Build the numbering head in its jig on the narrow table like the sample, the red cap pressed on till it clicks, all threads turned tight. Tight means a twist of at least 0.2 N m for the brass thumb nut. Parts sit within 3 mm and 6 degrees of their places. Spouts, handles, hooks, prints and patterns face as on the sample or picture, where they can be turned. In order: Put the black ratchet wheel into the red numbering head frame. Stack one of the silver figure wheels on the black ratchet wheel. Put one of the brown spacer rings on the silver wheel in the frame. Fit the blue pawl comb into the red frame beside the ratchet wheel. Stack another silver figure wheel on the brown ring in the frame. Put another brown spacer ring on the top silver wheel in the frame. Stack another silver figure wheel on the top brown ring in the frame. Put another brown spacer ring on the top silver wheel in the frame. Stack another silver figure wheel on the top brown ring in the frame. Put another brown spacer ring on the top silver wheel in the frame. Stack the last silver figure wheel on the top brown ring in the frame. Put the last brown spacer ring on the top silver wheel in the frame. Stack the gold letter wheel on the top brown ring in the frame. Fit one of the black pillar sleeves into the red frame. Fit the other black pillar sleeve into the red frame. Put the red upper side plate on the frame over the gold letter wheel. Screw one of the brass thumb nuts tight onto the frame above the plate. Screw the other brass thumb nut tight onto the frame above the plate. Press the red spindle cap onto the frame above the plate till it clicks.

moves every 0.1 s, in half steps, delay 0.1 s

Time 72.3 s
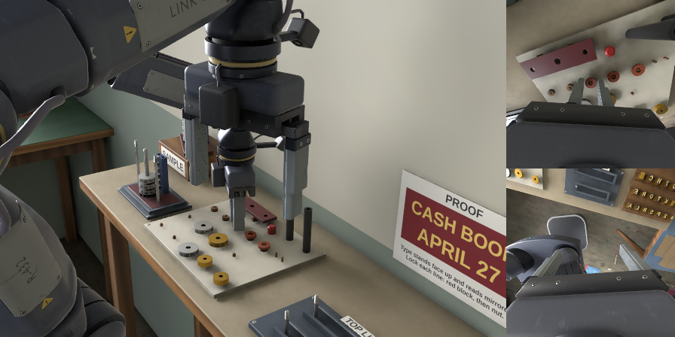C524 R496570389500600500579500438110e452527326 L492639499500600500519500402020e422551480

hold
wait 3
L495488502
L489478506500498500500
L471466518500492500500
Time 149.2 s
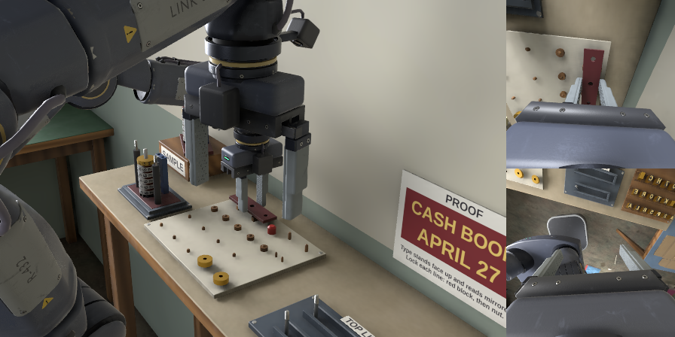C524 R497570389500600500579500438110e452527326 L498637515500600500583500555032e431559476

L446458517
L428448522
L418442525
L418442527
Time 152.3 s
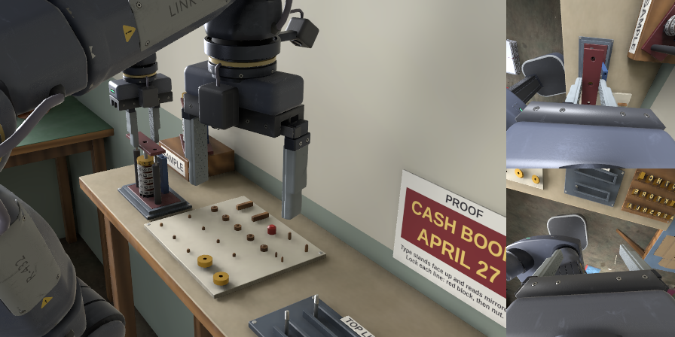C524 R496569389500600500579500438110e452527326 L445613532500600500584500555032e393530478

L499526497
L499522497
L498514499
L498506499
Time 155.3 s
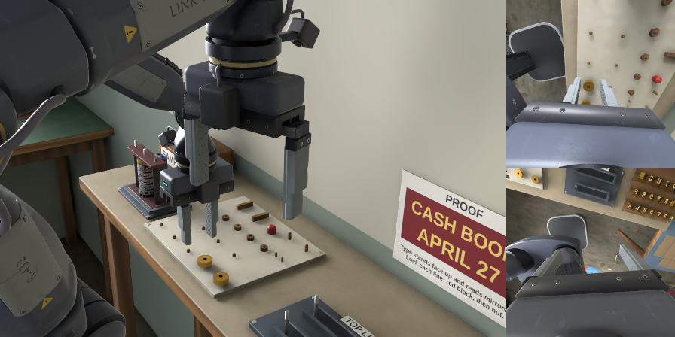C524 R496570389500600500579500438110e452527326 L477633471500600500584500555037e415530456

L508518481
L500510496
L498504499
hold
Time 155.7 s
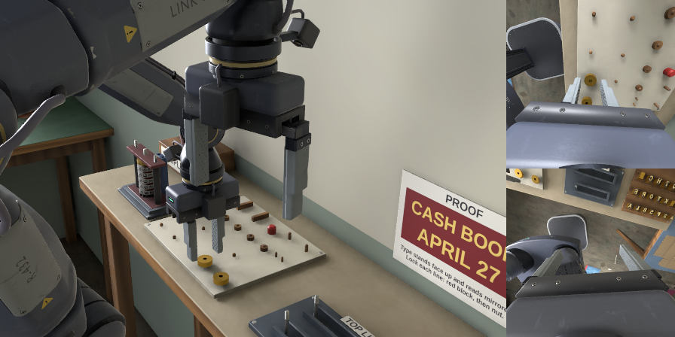C524 R496570389500600500579500438110e452527326 L479636468500600500584500555037e417531455

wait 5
L496498500
hold
hold
L497500501
hold
hold
L498508499
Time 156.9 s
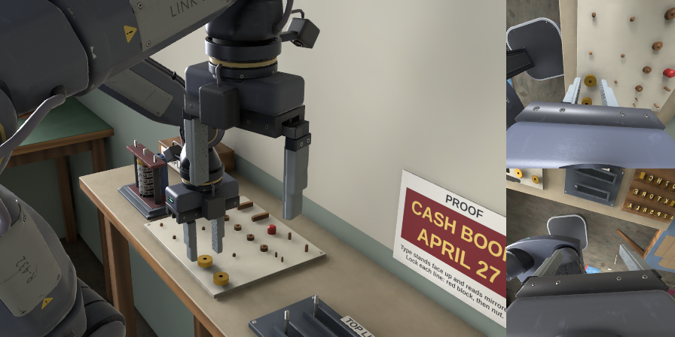C524 R496570389500600500579500438110e452527326 L479636469500600500584500555037e417531455

L496516498
L496518500
L497512501
L497506501
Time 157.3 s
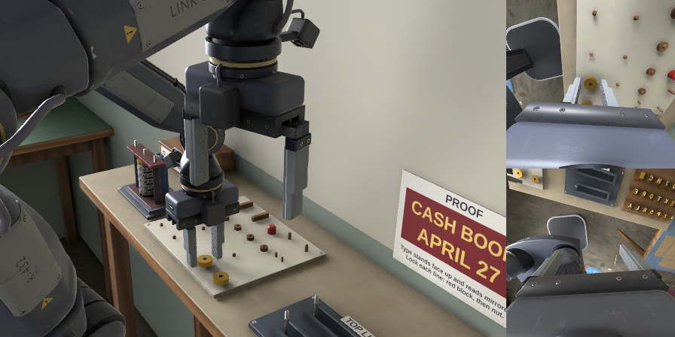C524 R496570389500600500579500438110e452527326 L479640469500600500584500555037e418533456

hold
hold
L498498499500500500463
hold
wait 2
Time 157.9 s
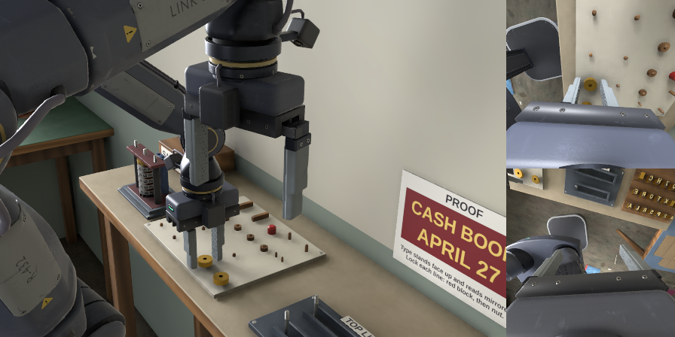C524 R496570389500600500579500438110e452527326 L479640469500600500584500555031e418533456

hold
hold
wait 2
L494490504
L489478515
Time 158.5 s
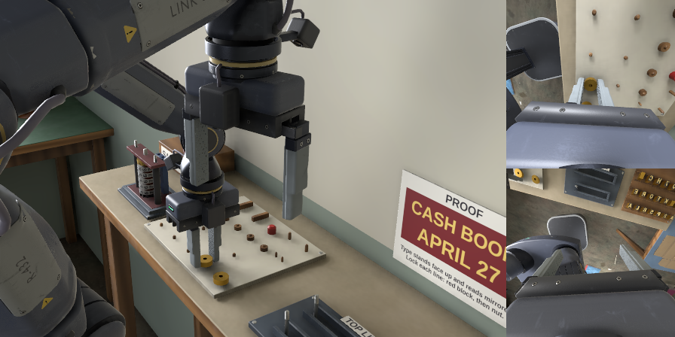C524 R497570389500600500579500438110e452527326 L478640469500600500584500555025e418533456

L479466537
L466460555
L459454569
L455450579
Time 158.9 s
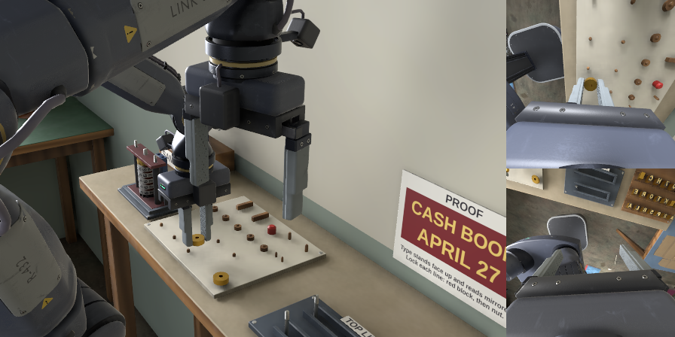C524 R496570389500600500579500438110e452527326 L472631480500600500584500555025e410529460

L454448581
L454448581
L451446584
L452448580
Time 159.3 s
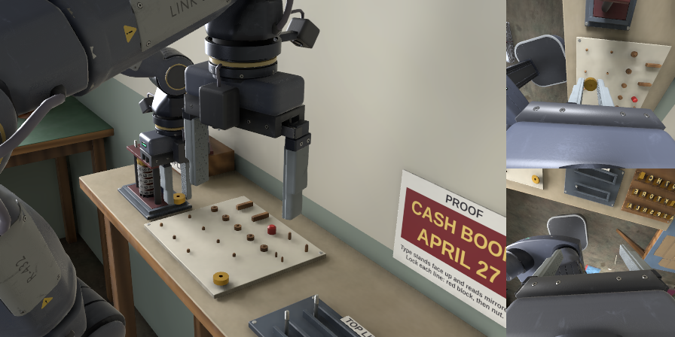C524 R496570389500600500579500438110e452527326 L464622495500600500584500555025e403527464

L454448581
L454448581
L453452582
L452458586
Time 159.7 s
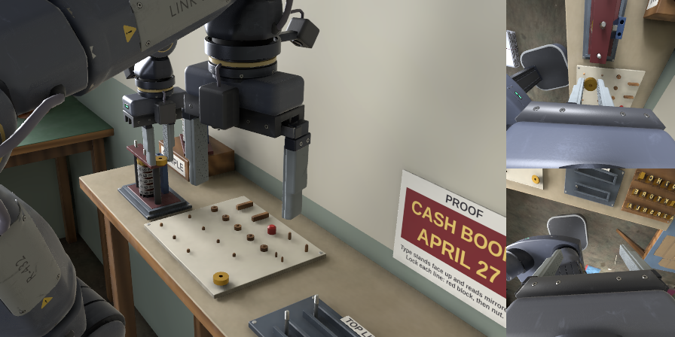C524 R496569389500600500579500438110e452527326 L453610515500600500584500555025e394526470

L451476588
L449490587
L449502587
L457508573
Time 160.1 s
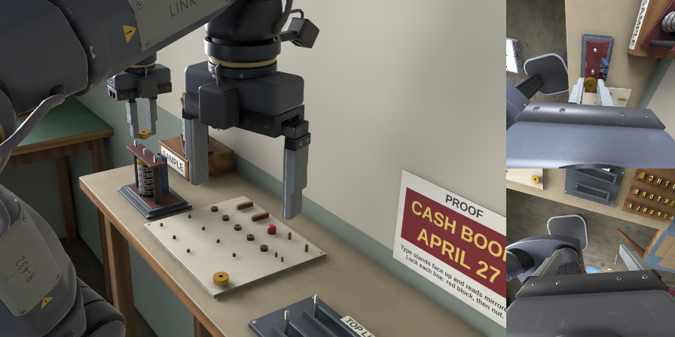C524 R496569389500600500579500438110e452527326 L442607534500600500584500555025e392530477

L470512552
L482512529
L493512512
L497510503
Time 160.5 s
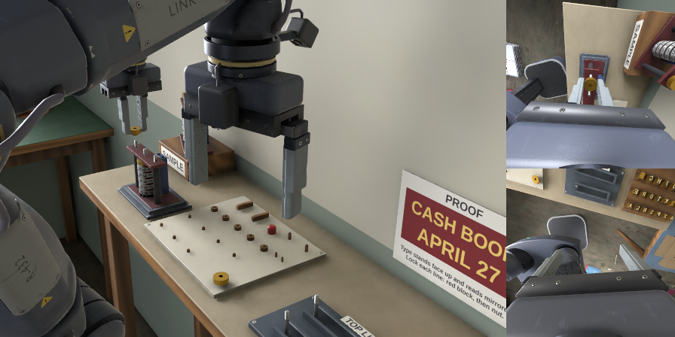C524 R496569389500600500579500438110e452527326 L438610542500600500584500555025e392533481

L499508497
L499502497
hold
hold
hold
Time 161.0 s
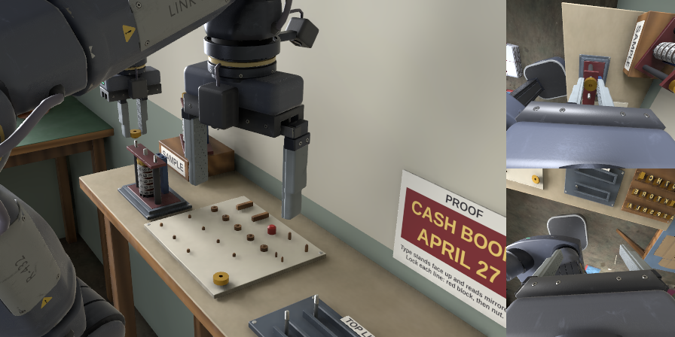C524 R496569389500600500579500438110e452527326 L438611542500600500584500555025e392533482

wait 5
L499498497
hold
hold
hold
L498504499
L500512500
L498516499
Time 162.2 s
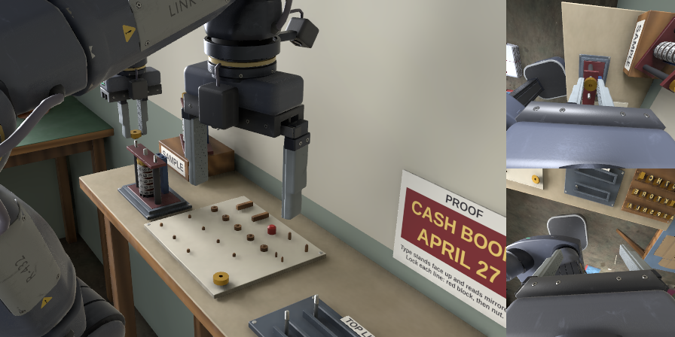C524 R496569389500600500579500438110e452527326 L438612542500600500584500555025e392533482

L498516499
L498512499
L498510499
hold
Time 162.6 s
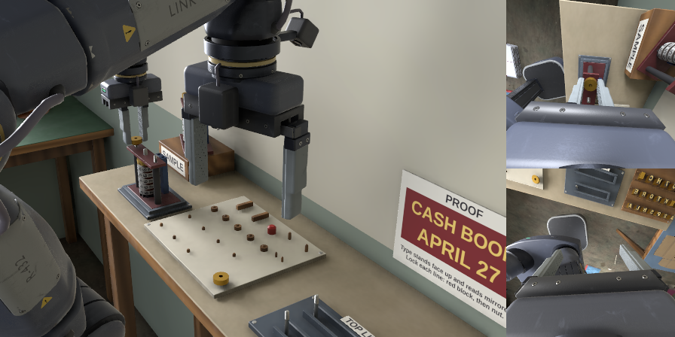C524 R496569389500600500579500438110e452527326 L438615542500600500584500555025e393534482

hold
L498500499500542500500
L500500500500584500500
L500500500500600500500
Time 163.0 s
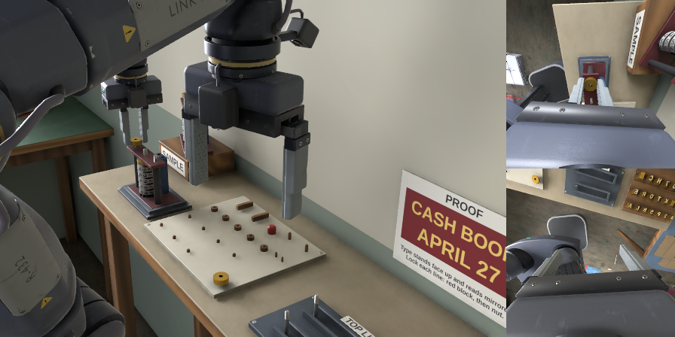C524 R496569389500600500579500438110e452527326 L438615542500600500596500527024e391534484

L500500500500602500500
L500500500500604500500
L500500500500602500500
L500500500500604500500
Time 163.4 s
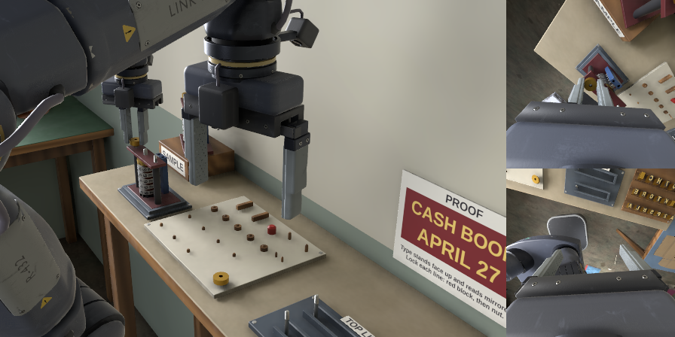C524 R496569389500600500579500438110e452527326 L438615542500600500593500463024e389535486

L499500497500602500500
L499500497500602500500
L499500497500602500500
L499500497500604500500
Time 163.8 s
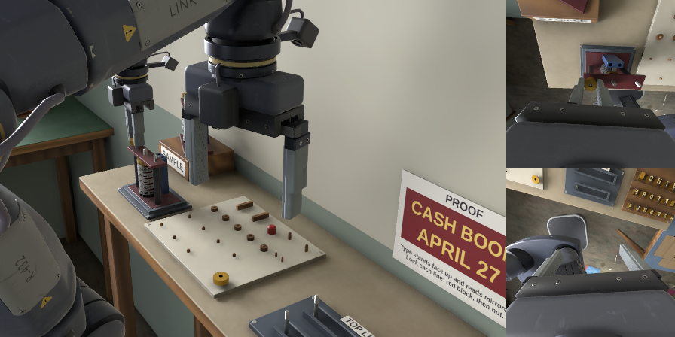C524 R496569389500600500579500438110e452527326 L439615542500600500532500405024e385536489

L499500497500604500500e482514518
L499500497500604500500
L499500497500602500500
L499500497500602500500
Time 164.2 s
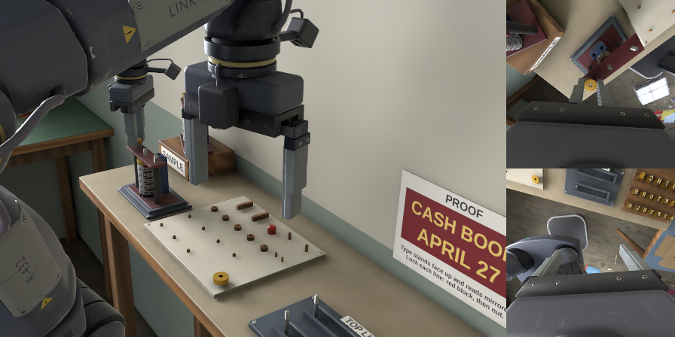C524 R496569389500600500579500438110e452527326 L439615542500600500459500409024e381539492

L498500499500604500500
L498500499500602500500
L498500499499602502500
L498500499499604502500
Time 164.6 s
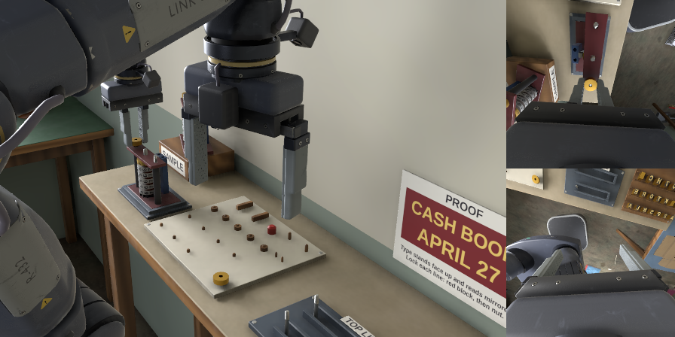C524 R496569389500600500579500438110e452527326 L438615542500600500407500464024e378541494

L498500499500602500500
L498500499500602500500
L498500499500598500500
L498500499500562500500
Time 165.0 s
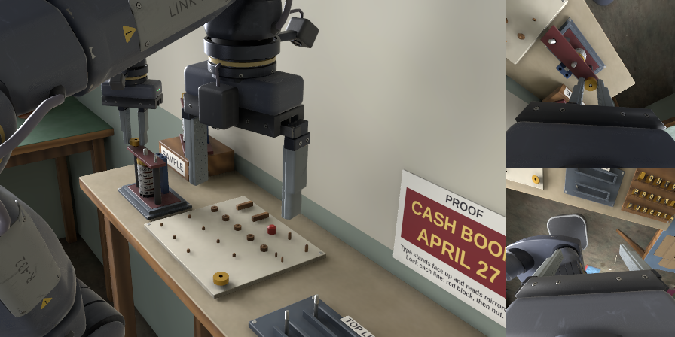C524 R496569389500600500579500438110e452527327 L438615542499600500407499536024e376543497

L498500499500522500500
hold
hold
L498500499500498500511
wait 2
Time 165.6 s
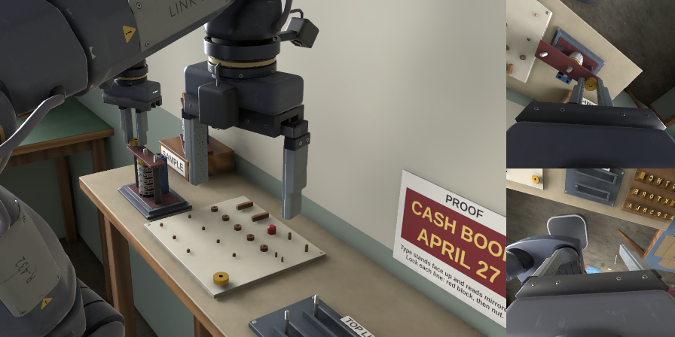C524 R496569389500600500579500438110e452527327 L438615542499600500411499545024e376543497

hold
hold
hold
L499498497500492500500
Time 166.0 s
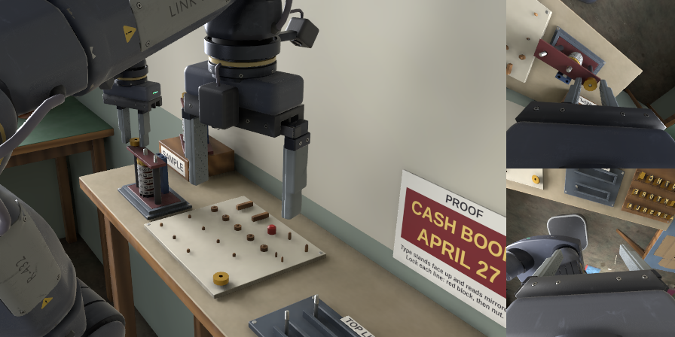C524 R496569389500600500579500438110e452527326 L438616542499600500411499545035e376544497

L501498498500454500500
L501498498500414500500
L501498498501394498500
L500498500501392498500
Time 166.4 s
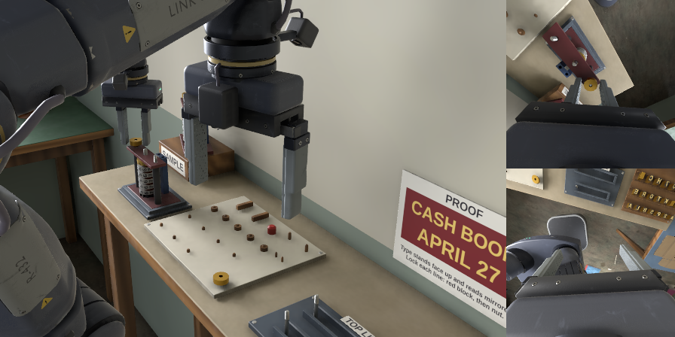C524 R496569389500600500579500438110e452527326 L438616542500600500400500494035e377542495

L498498499500388500500
L498498499500390500500
L498498499500388500500
L498498499500390500500
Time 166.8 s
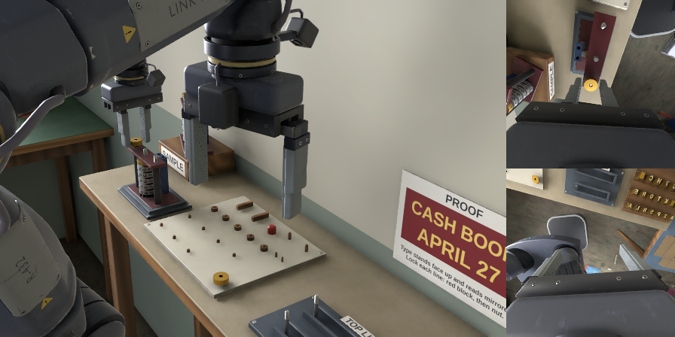C524 R496569389500600500579500438110e452527326 L438616542500600500437500422035e380539492

L499498497500388500500
L499498497500388500500
L498498499500390500500
L498500499500388500500
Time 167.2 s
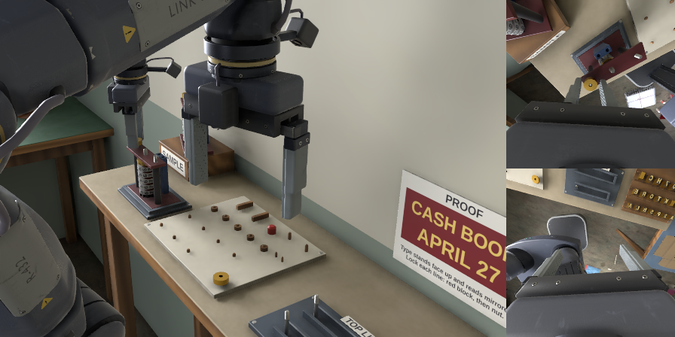C524 R496569389500600500579500438110e452527326 L438616542500600500513500401035e383537490

L498500499500386500500
L499498497500390500500e514496493
L498498499500388500500
L498498499500388500500
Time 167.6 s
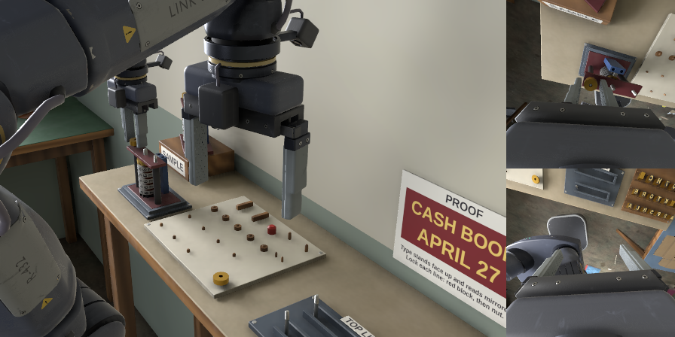C524 R496569389500600500579500438110e452527326 L438616542500600500582500443035e386536487

L500498500500390500500
L501498498500388500500
L499500497500390500500
L497500497500388500500
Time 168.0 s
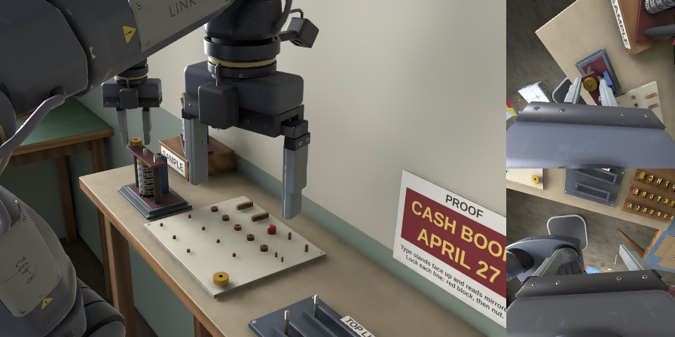C524 R496569389500600500579500438110e452527326 L438616542500600500598500521035e391534484

L498498499500388500500
L498498499500388500500
L498498499500388500500
L498498499502390501500
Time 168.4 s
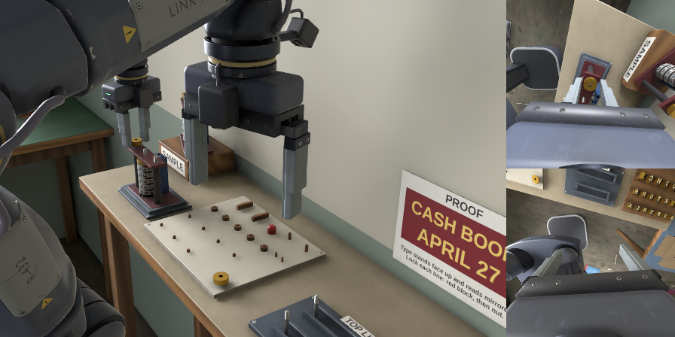C524 R496569389500600500579500438110e452527326 L438616542500600500551500586035e395534481

L498498499502388501500
L499500497500388500500
L499500497501390498500
L498498499500398500500
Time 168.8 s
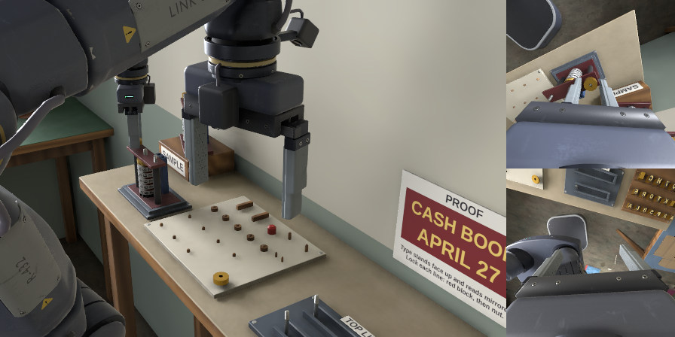C524 R496569389500600500579500438110e452527326 L438616542500600500472500596035e400533478

L498498499500432500500
hold
hold
hold
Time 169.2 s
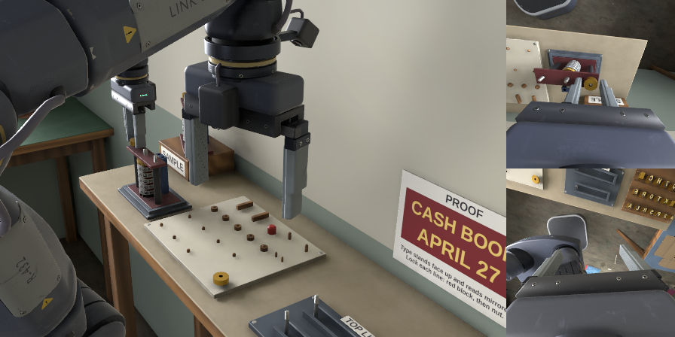C524 R496569389500600500579500438110e452527326 L438616542500600500445500584035e402534477

L498498499500500500466
hold
hold
hold
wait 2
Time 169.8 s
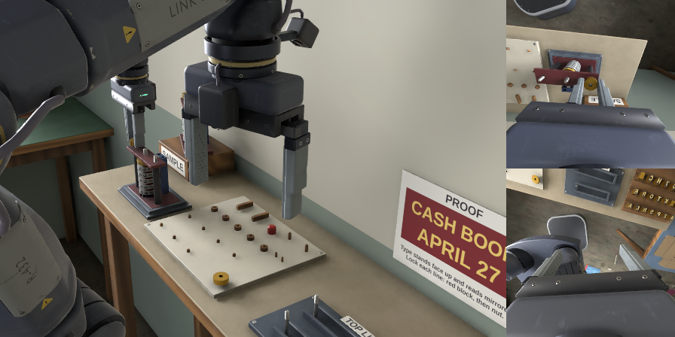C524 R496569389500600500579500438110e452527326 L438616542500600500445500583025e402534477

L498500499500524500500
L498500499500568500500
L498500499500600500500
L498500499500610500500
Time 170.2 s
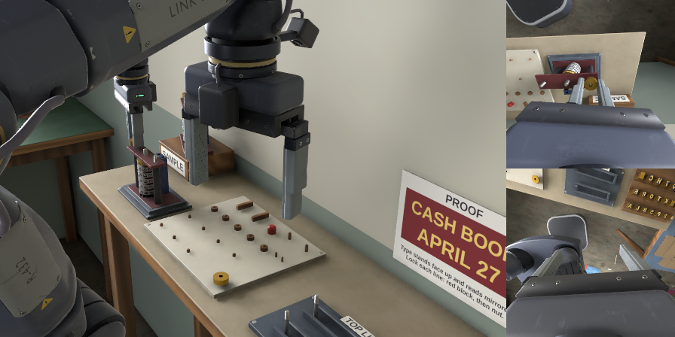C524 R496569389500600500579500438110e452527326 L438616542500600500474500597025e400534478

L498500499500610500500
L498500499500610500500
L498500499500612500500
L498500499498614499500
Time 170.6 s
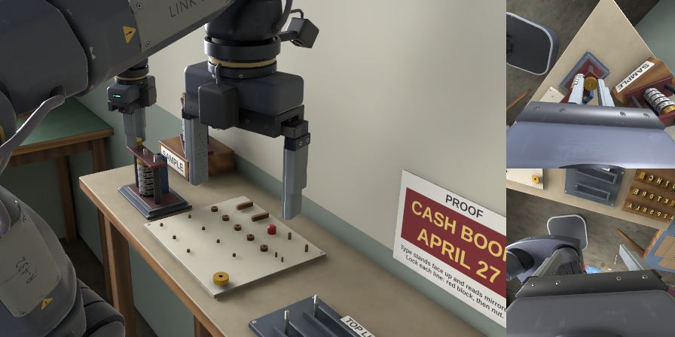C524 R496570389500600500579500438110e452527327 L438616542499600500553500585025e395534481

L498500499498612499500
L498500499500612500500
L498500499500612500500
L500500500500612500500
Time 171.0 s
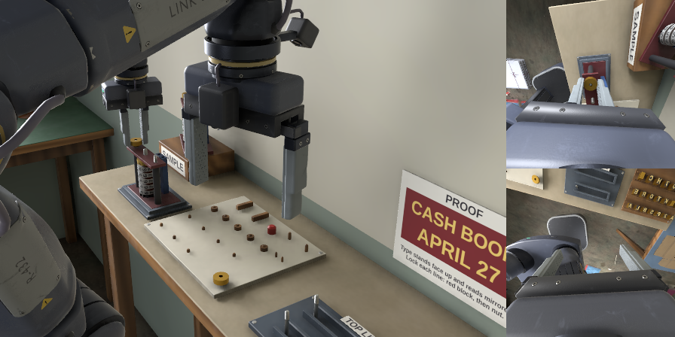C524 R496569389500600500579500438110e452527327 L438616542499600500598500519025e390534484

L500500500498612499500
L500500500498612499500
L500500500500610500500
L499500497500612500500
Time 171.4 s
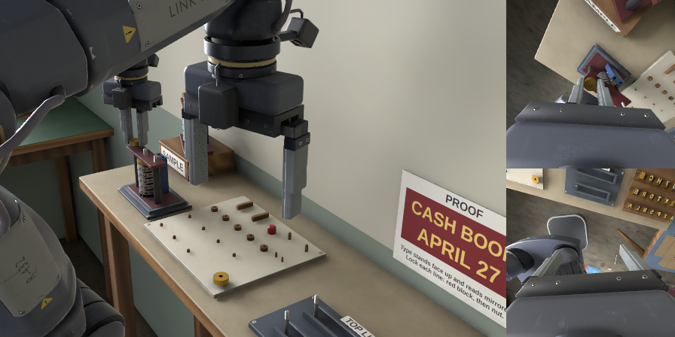C524 R496569389500600500579500438110e452527327 L438616542500600500581500441024e387536487

L499500497500612500500
L498500499500612500500
L498500499500610500500
L498500499500610500500
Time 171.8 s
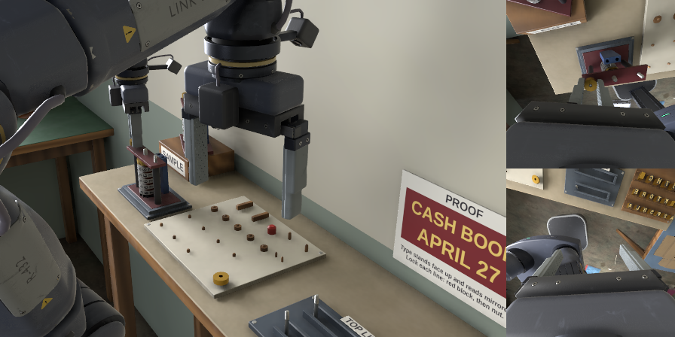C524 R496569389500600500579500438110e452527327 L438616542499600500511500401024e383538490

L498500499498612499500e479512520
L498500499500612500500
L498500499500612500500
L498500499500614500500
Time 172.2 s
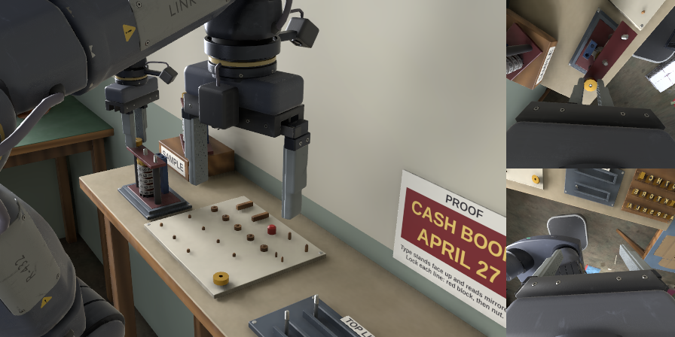C524 R496569389500600500579500438110e452526326 L438616542499600500435500424024e380540493

L498500499500612500500
L498500499500610500500
L498500499500610500500
L500500500500610500500
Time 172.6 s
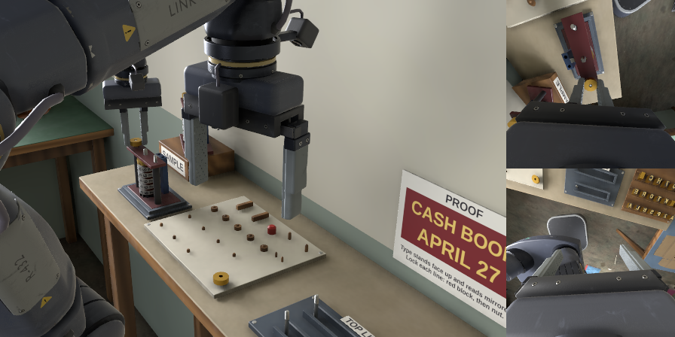C524 R496569389500600500579500438110e452526326 L438616542500600500400500497024e377542496

L500500500500586500500
L500500500500544500500
hold
hold
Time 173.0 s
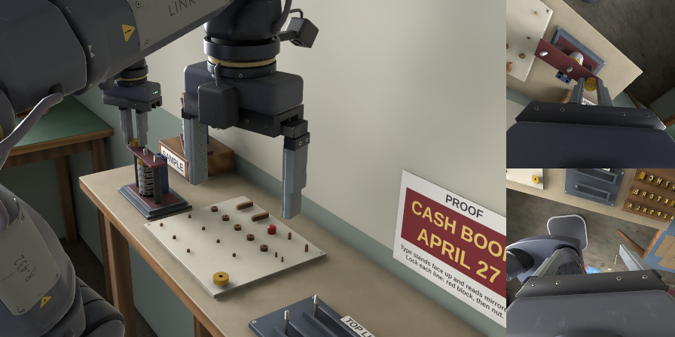C524 R496569389500600500579500438110e452526326 L438616542500600500411500545024e375543497

L500500500500498500511
hold
hold
hold
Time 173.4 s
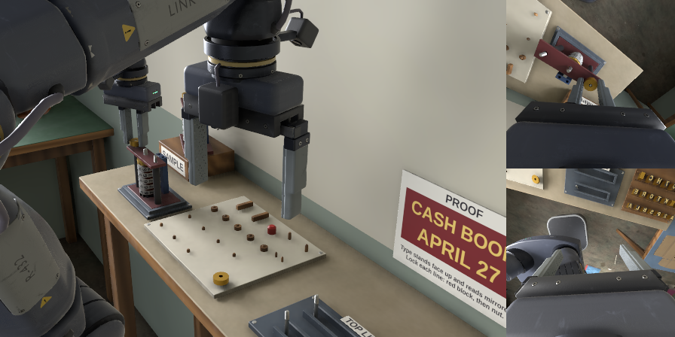C524 R496569389500600500579500438110e452526326 L438616542500600500411500545035e376544497

L499498497500492500500
L499498497500454500500
L499498497500412500500
L498496499500392500500
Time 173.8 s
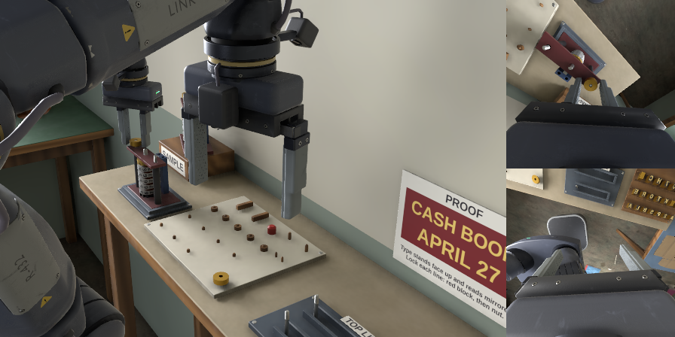C524 R496569389500600500579500438110e452527326 L438616542500600500401500513035e377542496

L498498499500390500500
L499498497500390500500
L499498497500390500500
L498498499500390500500
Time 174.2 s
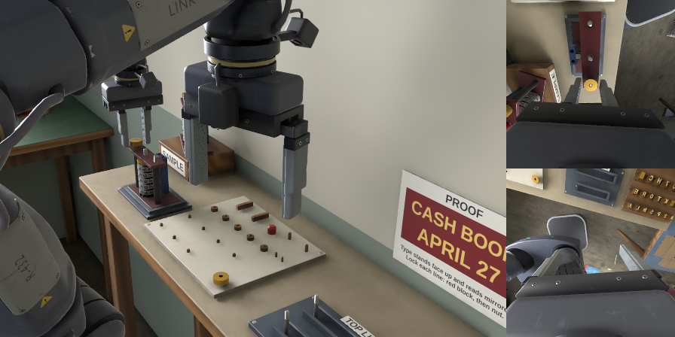C524 R496569389500600500579500438110e452527326 L438616542500600500416499446035e379540494

L498498499502388501500
L499498497502388501500
L499500497500390500500e510496491
L498500499500388500500
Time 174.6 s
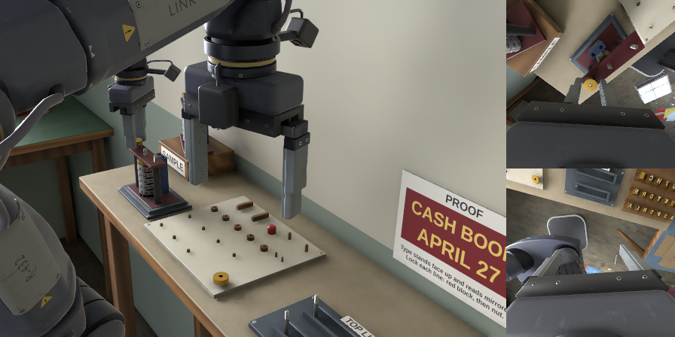C524 R496569389500600500579500438110e452527326 L438616542500600500494500400035e382538491

L498498499500390500500
L499498497500388500500
L499498497500388500500
L498498499500390500500
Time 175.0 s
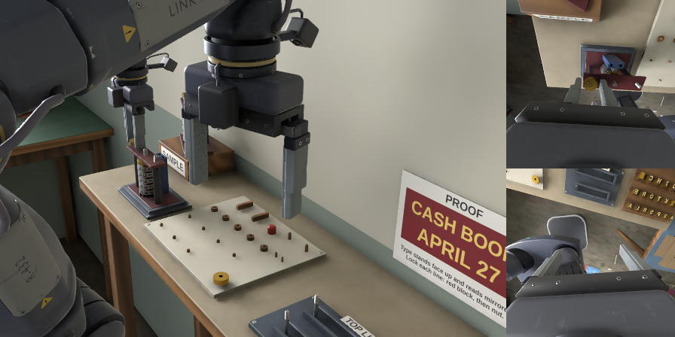C524 R496569389500600500579500438110e452527326 L438616542500600500568500427035e386536488

L500498500502388501500
L500500500502386501500
L499500497501390498500
L496498498501388498500
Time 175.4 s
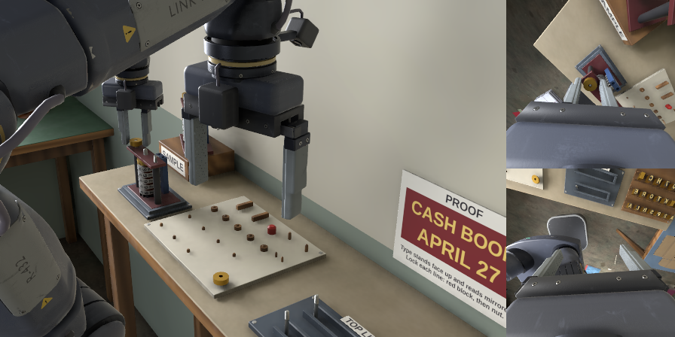C524 R496569389500600500579500438110e452527326 L438616542500600500600500501035e390535485

L498498499500390500500
L500498500500390500500
L499498497500388500500
L499498497500388500500
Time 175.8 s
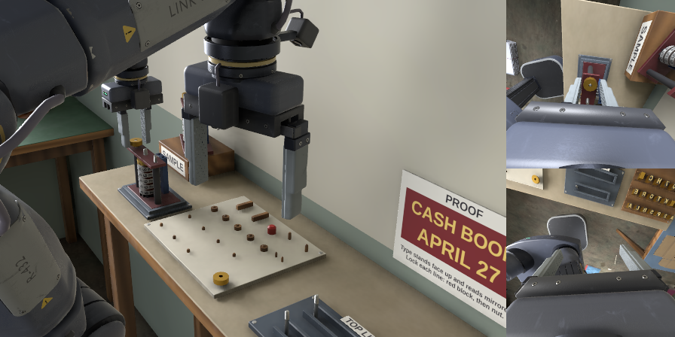C524 R496569389500600500579500438110e452527326 L438616542500600500567500574035e394534482

L498500499500388500500
L498500499502388501500
L498498499502388501500
L499498497500388500500
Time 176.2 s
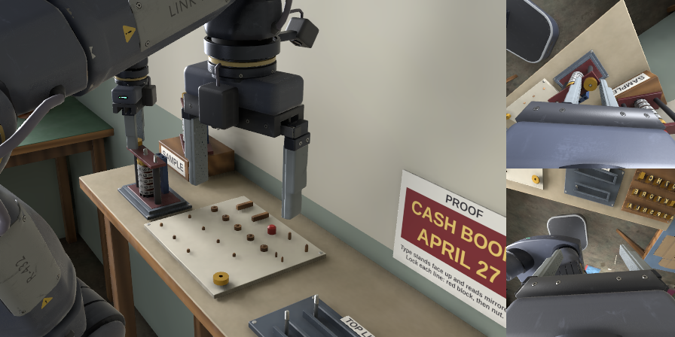C524 R496569389500600500579500438110e452527326 L438616542499600500492500600035e399533479

L498498499501396498500
L498500499500436500500
L498498499500476500500
hold
